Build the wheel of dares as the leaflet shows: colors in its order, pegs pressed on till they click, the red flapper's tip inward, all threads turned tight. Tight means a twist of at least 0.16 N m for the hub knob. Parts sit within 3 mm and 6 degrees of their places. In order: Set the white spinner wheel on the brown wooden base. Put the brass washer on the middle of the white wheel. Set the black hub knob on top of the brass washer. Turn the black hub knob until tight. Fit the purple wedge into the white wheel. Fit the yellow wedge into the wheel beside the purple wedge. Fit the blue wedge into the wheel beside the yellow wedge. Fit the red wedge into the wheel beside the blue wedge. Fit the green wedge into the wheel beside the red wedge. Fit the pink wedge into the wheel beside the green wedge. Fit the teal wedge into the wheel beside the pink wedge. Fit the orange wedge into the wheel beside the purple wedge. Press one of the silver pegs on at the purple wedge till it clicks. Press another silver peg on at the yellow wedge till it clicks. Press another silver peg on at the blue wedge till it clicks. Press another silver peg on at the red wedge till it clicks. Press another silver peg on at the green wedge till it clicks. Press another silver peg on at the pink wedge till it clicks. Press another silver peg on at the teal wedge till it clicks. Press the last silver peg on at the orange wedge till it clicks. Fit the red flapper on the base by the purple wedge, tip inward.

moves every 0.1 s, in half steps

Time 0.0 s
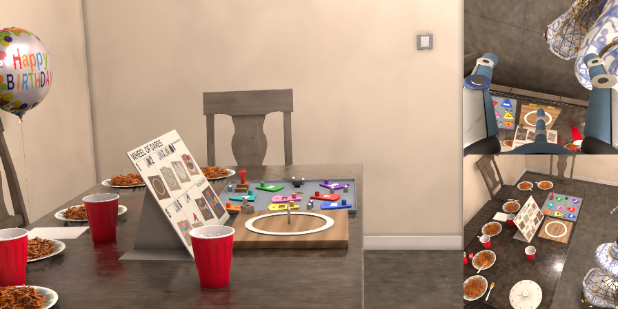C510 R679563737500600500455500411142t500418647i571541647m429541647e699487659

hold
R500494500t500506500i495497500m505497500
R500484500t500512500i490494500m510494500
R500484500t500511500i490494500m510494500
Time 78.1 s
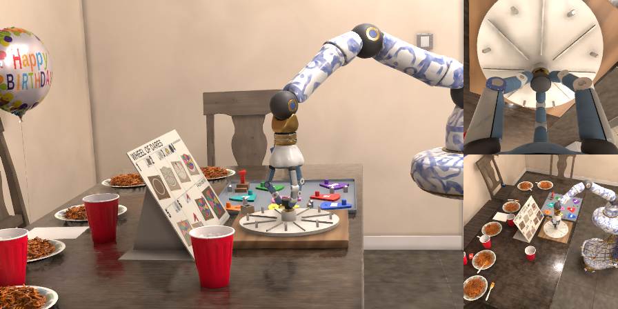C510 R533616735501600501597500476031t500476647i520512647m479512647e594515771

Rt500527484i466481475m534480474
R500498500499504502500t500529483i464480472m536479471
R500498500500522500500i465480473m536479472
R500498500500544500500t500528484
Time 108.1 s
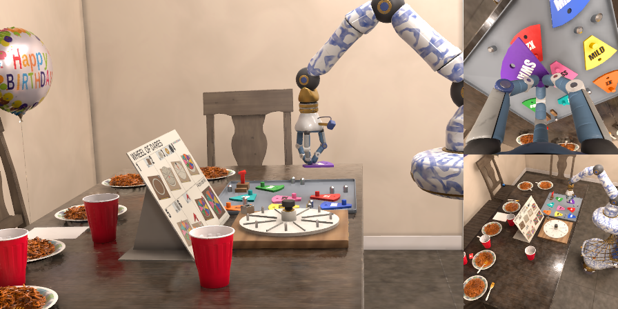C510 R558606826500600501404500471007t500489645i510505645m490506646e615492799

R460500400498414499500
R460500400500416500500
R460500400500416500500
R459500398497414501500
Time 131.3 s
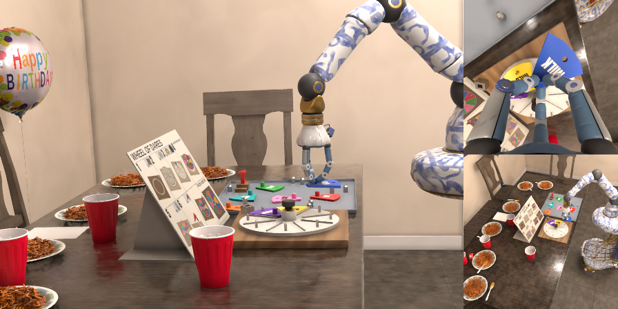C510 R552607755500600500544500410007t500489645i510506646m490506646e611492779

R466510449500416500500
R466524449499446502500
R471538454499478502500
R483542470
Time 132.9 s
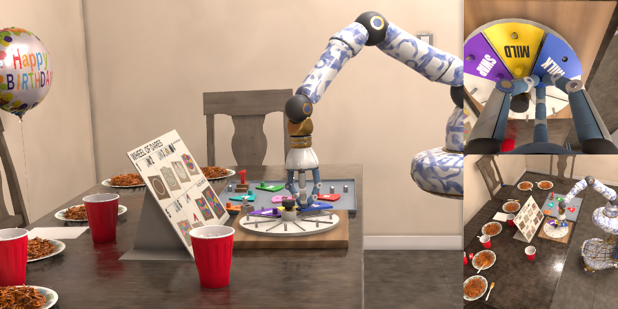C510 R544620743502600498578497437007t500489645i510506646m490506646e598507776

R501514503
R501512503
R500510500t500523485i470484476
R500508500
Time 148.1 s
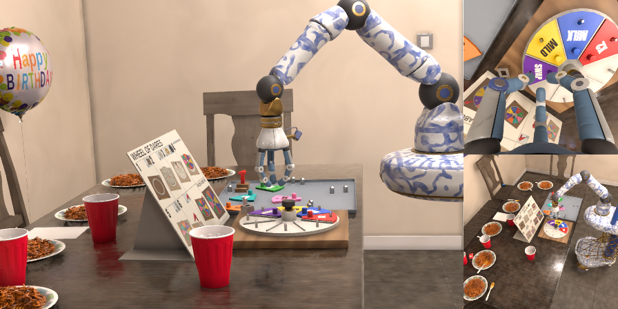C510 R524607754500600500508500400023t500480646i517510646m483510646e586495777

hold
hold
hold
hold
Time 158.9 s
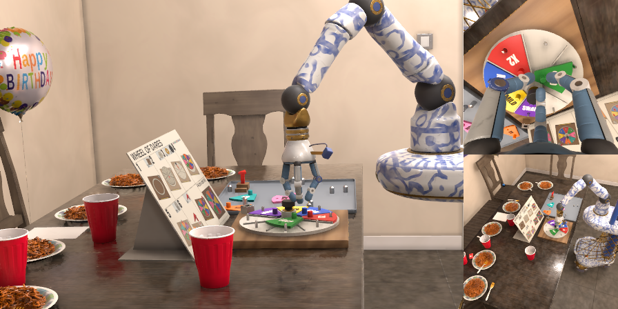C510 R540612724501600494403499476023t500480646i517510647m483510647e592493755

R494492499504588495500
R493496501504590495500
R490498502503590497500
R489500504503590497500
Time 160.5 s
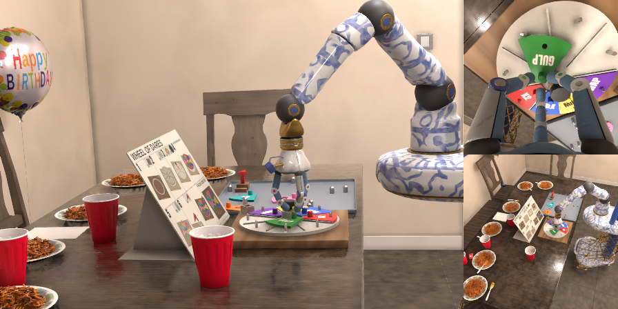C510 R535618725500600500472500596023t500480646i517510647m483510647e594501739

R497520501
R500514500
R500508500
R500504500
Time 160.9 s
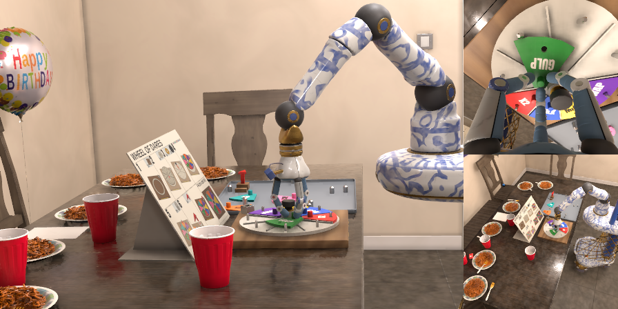C510 R535622725500600500472500596023t500480646i517510647m483510647e593503739

hold
hold
Rt500502500i497498500m502499500
Rt500503499i495497498m504498498
Rt500513494i483490490m517490491
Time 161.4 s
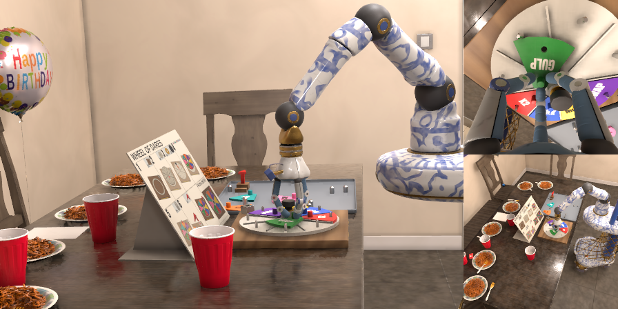C510 R535622725500600500472500596021t500481646i516509647m483509647e593503739

Rt500501500i499499499m501499500
Rt500507497i490494495m510494495
Rt500514493i481490488m519490488
Rt500517490i478488484m522488484
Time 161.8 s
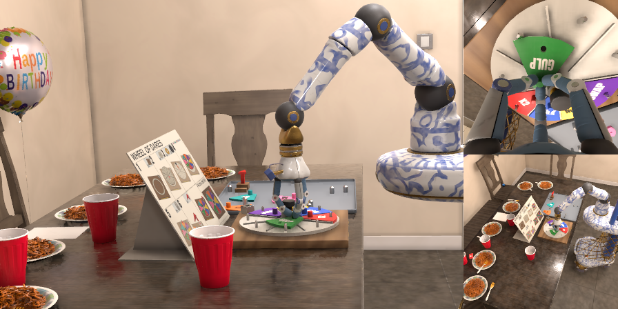C510 R535622725500600500472500596008t500487645i510505644m489506644e593503739

R503500499500496500500t500515492i481490487m519490487
R505500498500488500500t500513493i484491489m517491489
R508498497500478500500t500512494i485492490m515491490
R510498498500470500500t500511494i486492491m515492491
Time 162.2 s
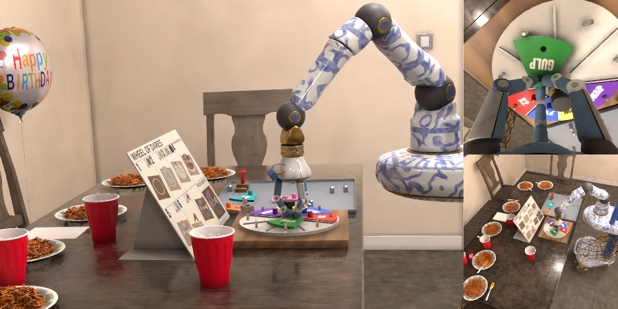C510 R536622725500600500463500593008t500487644i509505644m489506644e593502739

R510500498500466500500m514492491
R508500497500464500500t500510494
R505500498500462500500t500510495i487493492
R503500499500464500500m513493492
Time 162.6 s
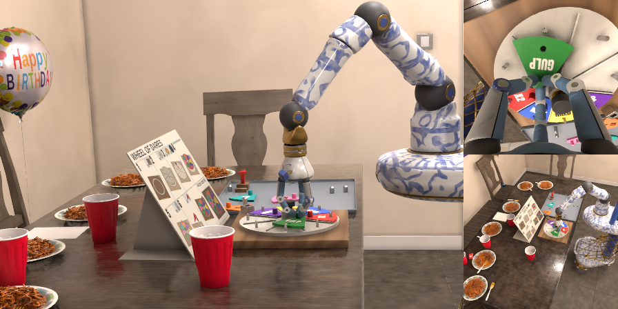C510 R538622724500600500440500580008t500487644i509505644m489506644e593501741

R502498501500478500500
hold
hold
hold
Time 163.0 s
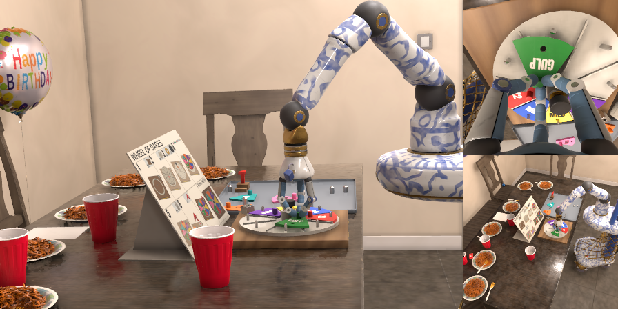C510 R538622724500600500432500574008t500486645i509505644m489506644e592501742

R502500496500510500500
R504500495500522500500
R507500494500530500500
R506500496500536500500
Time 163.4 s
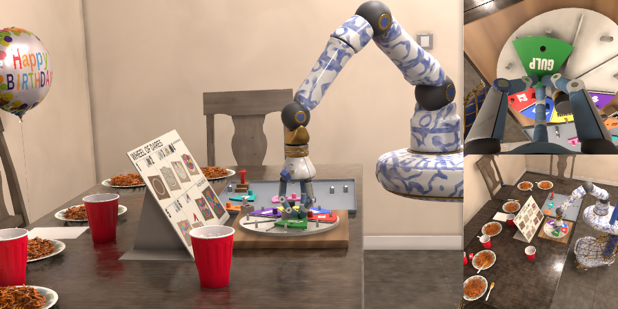C510 R539622723500600500446500584008t500486644i509505644m489506644e593501741

R506500496500540500500
R506500496500540500500
R505500498500540500500t500510495i488493493
R503500499500538500500t500507496i491495495m510495494
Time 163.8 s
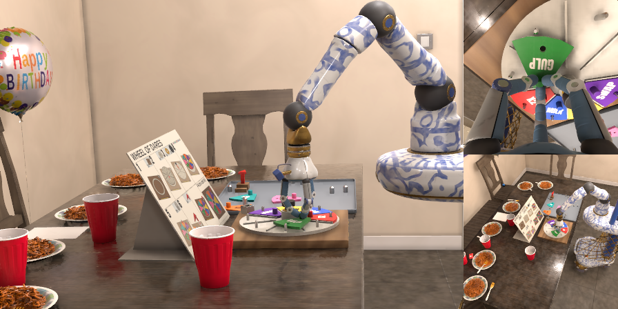C510 R540622723500600500473500596008t500486644i510505644m489506644e595501738

R500500500500524500500t500503499i497498498m503498498
R500500500t500499500i500501500m499500500
Rt500499500i501501500m499500500
Rt500498500m499500500
hold
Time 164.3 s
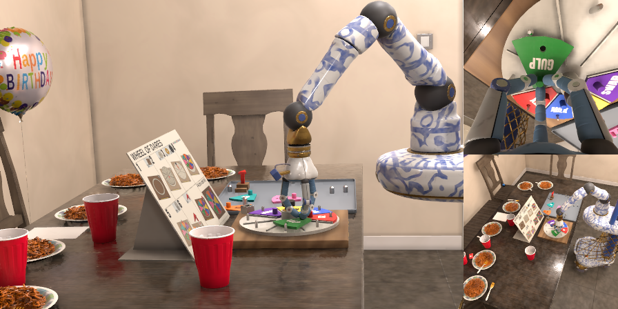C510 R540622722500600500480500598013t500484645i511506644m487507645e596501737

R500500500500498500500
R500500500502480501500
R500500500502454501500t500501500
R500498500500426500500
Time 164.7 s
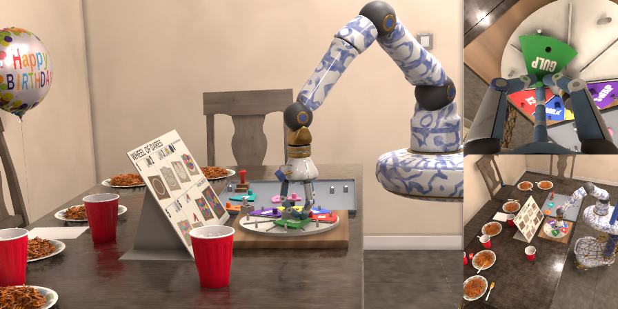C510 R540622722500600500458499591013t500484645i511506644m487507645e595501738

R500498500498410499500
R499498502500418500500
R499498502500438500500
R502500501500468500500t500501499
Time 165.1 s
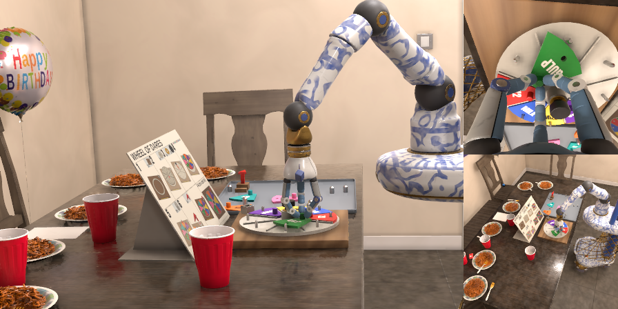C510 R540622722500600500418500557013t500484645i511507644m487507645e593500743

R502500501500490500500
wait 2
Rt500499502i502501502m499501502
R500498500t500496502i500500502m501500502
hold
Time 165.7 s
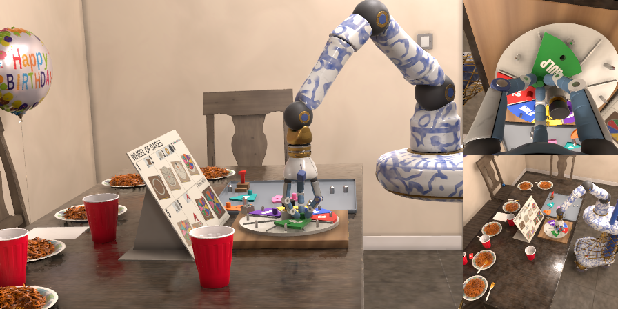C510 R540622722500600500417500555015t500483646i512507646m486507646e592500743

Ri497498501m504498501
Rt500501500i500499500m501500500
Rt500513495i486492491m515492491
Rt500524487i473485478m527485478
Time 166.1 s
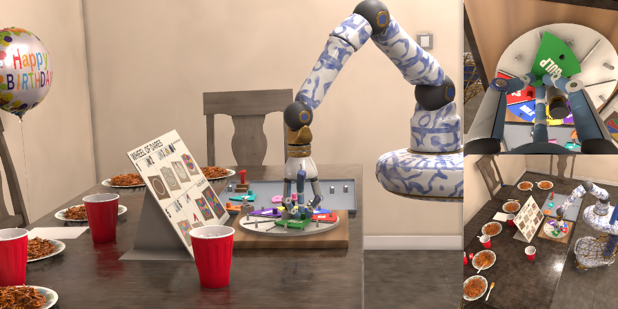C510 R540622722500600500417500555010t500483646i510505645m490506646e592500743

Rt500529481i467481468m533481468
R500494500i468481470
R500490500i469482471m531481471
R502486501m530481471
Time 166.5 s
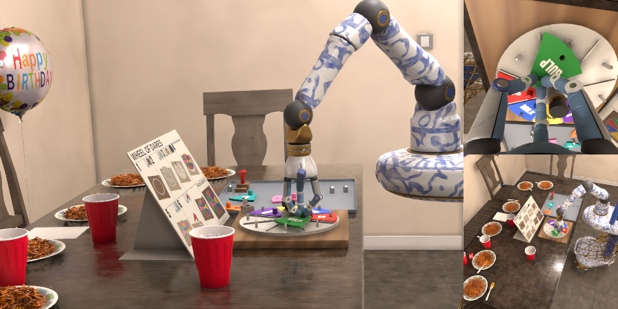C510 R540621722500600500417500555006t500485645i508505644m492506644e593499743

R502482501
R500480500
R498482499500498500500
R500488500500488500500
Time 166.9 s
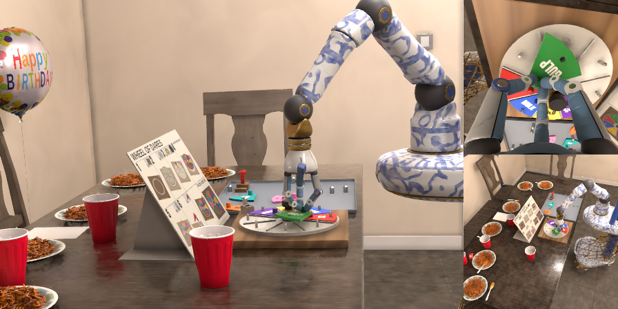C510 R540617722500600500416500555004t500485645i504505643m496508643e594497744

R500492500500474500500t500526483i477482478m523477476
R500496500500458500500t500515491i481491485m519486484
R499498502500444500500t500518489i477490482m522485481
R500500500500434500500t500497504i505506506m495501505
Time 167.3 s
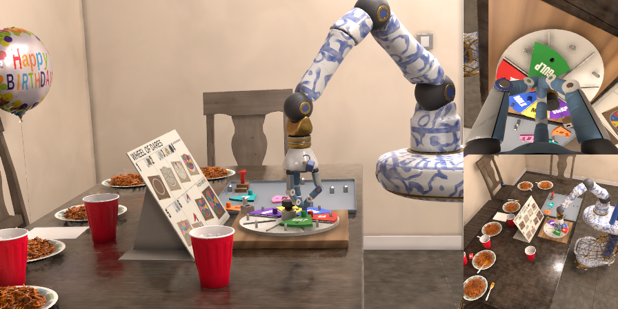C510 R540616722499600500404499528000t500490643i504499641m496505642e593496747

R500500500500428500500
R500500500500426500500t500499503
R499498502500428500500t500504498i495499498m506495496
R500498500500438500500t500515491i481490487m519488486
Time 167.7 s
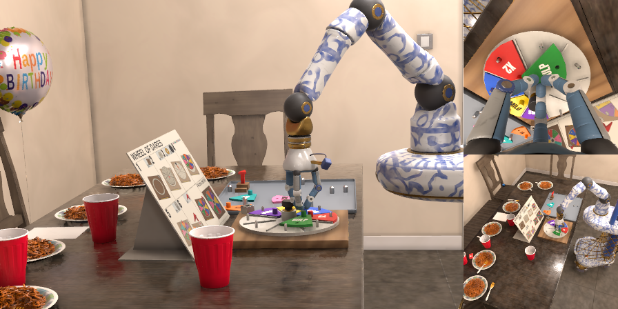C510 R540616722499600500403499475002t500489646i507504646m493504646e591496751

R500500500500466500500t500501500i501501500m499501500
Rt500499502i503503502
Rm497503502
Rt500496501i505503501m495503501
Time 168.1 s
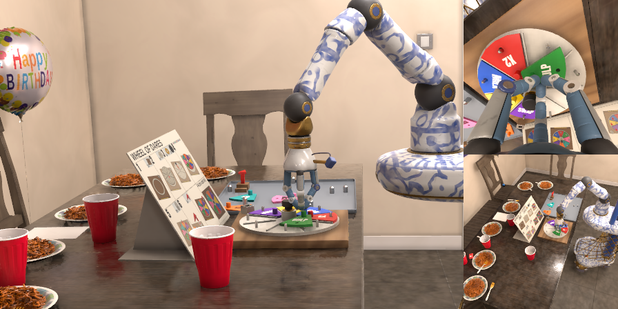C510 R540617722499600500408500461003t500490646i508504646m492505646e590496752

R501494503500510500500t500491500i509505500m491505500
R503490503501520498500t500491500i508505500
R502488505501532498500m494503500
R503492508500542500500
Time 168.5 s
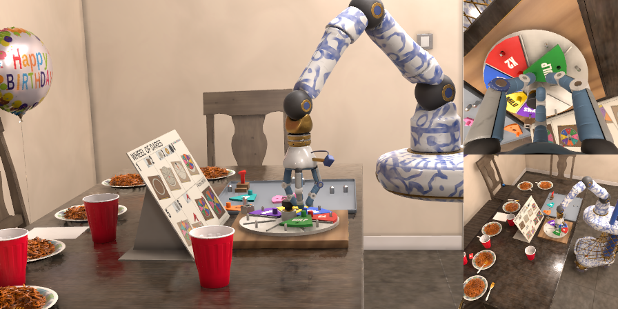C510 R540615723500600500404500474021t500481647i516509647m484509646e591495752

R505496509500548500500
R505498509500550500500
R505498509500550500500
R505498509500548500500
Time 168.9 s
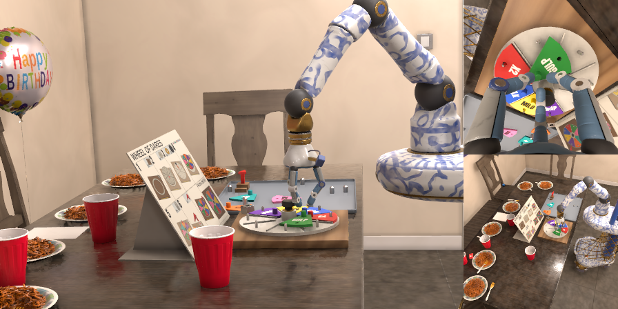C510 R541614725500600500400500505023t500480647i517510647m483510646e594494750

R504500506500538500500
R502500505500528500500
R500500504500516500500
hold
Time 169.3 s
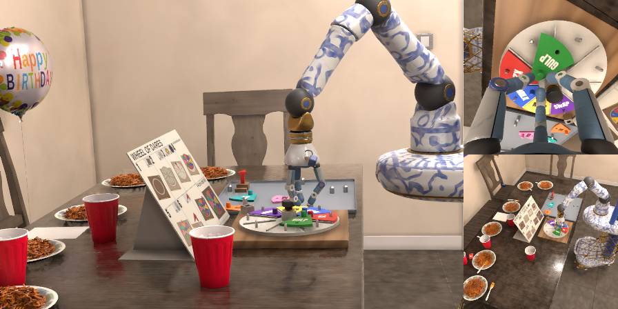C510 R542614726500600500405500532023t500480647i517510647m483510646e595494749

hold
hold
R500516500
R500532500
